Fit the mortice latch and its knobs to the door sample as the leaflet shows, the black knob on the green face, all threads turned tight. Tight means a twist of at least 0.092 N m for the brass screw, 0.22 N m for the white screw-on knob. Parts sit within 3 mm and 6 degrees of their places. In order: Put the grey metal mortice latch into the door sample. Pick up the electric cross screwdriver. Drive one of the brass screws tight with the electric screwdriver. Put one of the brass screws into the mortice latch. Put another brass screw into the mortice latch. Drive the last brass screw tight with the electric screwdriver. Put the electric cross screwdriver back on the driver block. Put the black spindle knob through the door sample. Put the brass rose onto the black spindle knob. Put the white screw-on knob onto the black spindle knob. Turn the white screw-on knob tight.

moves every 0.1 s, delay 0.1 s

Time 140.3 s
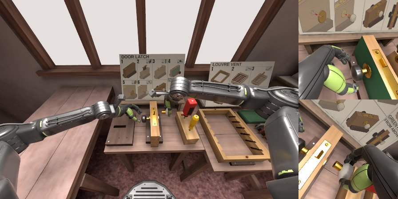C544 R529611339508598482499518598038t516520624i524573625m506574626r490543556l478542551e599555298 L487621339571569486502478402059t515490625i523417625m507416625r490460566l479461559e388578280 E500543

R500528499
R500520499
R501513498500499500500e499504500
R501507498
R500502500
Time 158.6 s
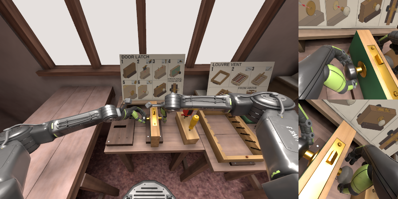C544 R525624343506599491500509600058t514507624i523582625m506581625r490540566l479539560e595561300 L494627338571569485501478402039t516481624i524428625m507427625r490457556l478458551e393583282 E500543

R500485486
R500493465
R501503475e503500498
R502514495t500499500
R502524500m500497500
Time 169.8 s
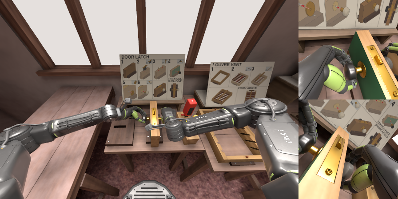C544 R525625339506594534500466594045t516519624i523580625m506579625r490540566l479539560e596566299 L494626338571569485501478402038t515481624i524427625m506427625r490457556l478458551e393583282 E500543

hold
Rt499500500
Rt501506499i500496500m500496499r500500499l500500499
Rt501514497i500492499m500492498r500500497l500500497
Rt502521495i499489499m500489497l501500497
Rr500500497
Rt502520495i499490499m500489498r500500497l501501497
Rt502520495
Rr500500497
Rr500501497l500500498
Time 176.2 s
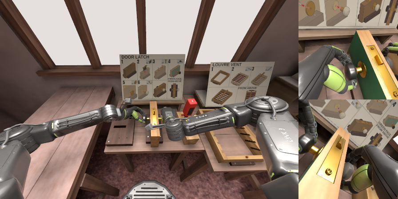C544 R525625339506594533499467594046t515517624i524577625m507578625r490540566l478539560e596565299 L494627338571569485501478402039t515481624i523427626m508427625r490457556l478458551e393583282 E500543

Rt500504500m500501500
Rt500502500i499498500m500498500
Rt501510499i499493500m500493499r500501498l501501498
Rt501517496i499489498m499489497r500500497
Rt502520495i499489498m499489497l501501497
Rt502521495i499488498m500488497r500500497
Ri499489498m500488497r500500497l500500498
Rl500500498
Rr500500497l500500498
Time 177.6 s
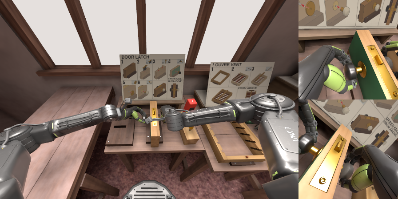C544 R525625339506598519499481598039t515521624i524574625m506575624r490541558l478541553e596562299 L494627338571569485501478402039t515481624i523426626m508427625r490457556l478458551e393583282 E500543

R501500503481500500500e496487503
R501500503480501500500
R501500503480501499500t502523494i498493499m500491499r500502499
R501501503480501500500
R501501503480501500500
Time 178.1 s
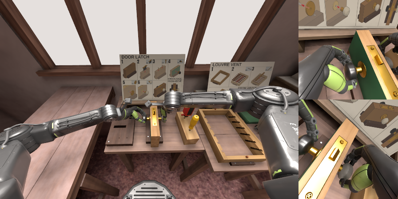C544 R525625340506598484499516599038t515520625i524573625m506574624r490542556l478542551e594556301 L494627338571569485501478402039t515481624i523426626m508427625r490457556l478458551e393583283 E500543

R501501503481500500500
R501502503480500500500
R502504502480501499500
R502505501480501499500
R502506499484500499500
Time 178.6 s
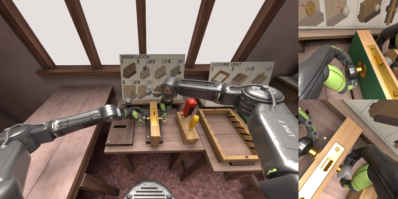C544 R524624341506585447500553585035t514521624i523571625m506572624r490543556l478542551e588557304 L494627338571569485501478402039t515481624i523426626m508427625r490457556l478458551e393583283 E500543

Rt504522494m500494499
hold
hold
Rt502511498i500498500m500497500 Lt502486498i499509498m499508498
R502504496t500499500i500499500m500499500 Lt500501500i500501500m500501500
Rt500498500i500502500m500502500 Lt500502500i500498500m500498500
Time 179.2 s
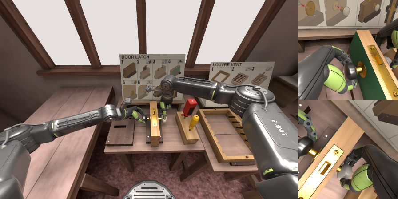C544 R524624341506579440499561580035t514521624i524571625m506572623r490543556l478542551e584558306 L494627338571569485501478402040t515481624i523426626m507427625r490457556l478458551e393583282 E500543

Rt500496500i500504500m500504500 Lt500504500i499496500m501496500
Rt501491500i500510501m500510501r500499502l500499501 Lt500508500i499491500m500491500r500501502l500501501
Rt501491500i499512501m500512502r500496503l500500503 Li500491500r500502506l501502505
Rt501494500i499511500m500507501r500499505l500499503 Lt500504500i501495500m499495500r500501504l500501504
Rt501499500i500503500m500501501r500499504l501498506 Li501500500m499499500r500503504l501502504
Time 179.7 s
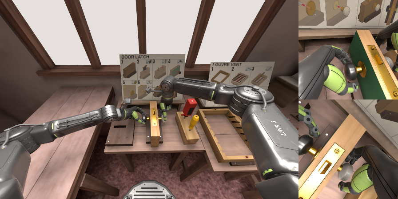C544 R525625341506579438500562579056t514511624i524582626m506583625r490541558l478541553e584559306 L494627338571569486502478402057t515490624i523416626m507418625r490459559l478460553e393583282 E500543

R500499499m500498500r499501505 Lt500499500r500501505l501501504
Ri500497500r500499505l500500503 Ll501501504
R500495502r500499504l500500502 L497495500l500499503
R500487509i500499500r500500502 L491489501r500500502l500500501
R499478513r500500501 L485483502l500500501
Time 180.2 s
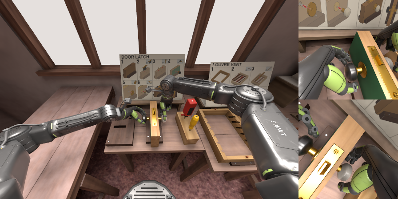C544 R524624342506578438500562579056t515511624i523582625m506582625r490540565l478540558e583559306 L493625339571569486502478402056t515489624i524417626m506417625r490460565l479461559e392583282 E500543

R499470513r500500501l501500501 L481479502r500500501
R499463510e492481503 L480473503e493491495
R500458504e494478501 L482468503e488477495
R501457500e497480500 L485465501
R501456499e496480500 L487462502
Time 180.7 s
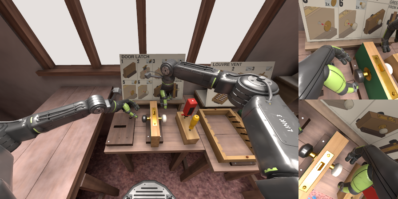C544 R524605347506579438500562579056t515511624i524582625m506582625r490540566l479539560e580550307 L483611341572569486502478402056t515489624i524418626m506417625r490460566l479461559e386574278 E500543

R501463499e496482499 L490469501
R501473499 L493477501
R500484499 L496487500
R500492499 L499493500
R501497499 L501496500
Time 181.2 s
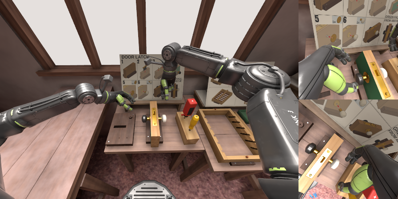C544 R524590347506579438500562579056t515511624i524582625m506582625r490540566l479539560e579542306 L478599341571569486502478402056t515489624i524418626m506417625r490460566l479461559e383566277 E500543

L501498499
hold
R501499499
hold
R501499499
hold
R502499499 L502500499
hold
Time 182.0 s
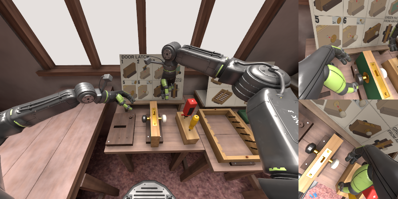C544 R524590347506578438500562579056t515511624i524582625m506582625r490540566l479539560e579541306 L478599341572568486502478402056t515489624i524418626m506417625r490460566l479461559e383566277 E500543

hold
hold
hold
hold
hold
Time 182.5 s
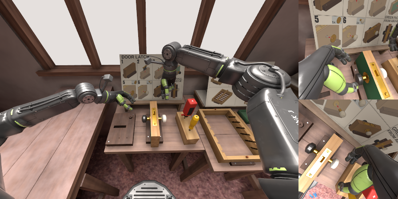C544 R524590347506578438500562579056t515511624i524582625m506582625r490540566l479539560e579541306 L478599341572568486502478402056t515489624i524418626m506417625r490460566l479461559e383566277 E500543

hold
hold
hold
hold
hold
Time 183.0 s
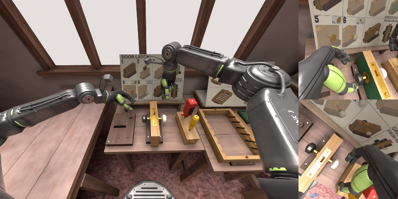C544 R524590347506578438500562579056t515511624i524582625m506582625r490540566l479539560e579542306 L478599341572568486502478402056t515489624i524418626m506417625r490460566l479461559e383566277 E500543

done
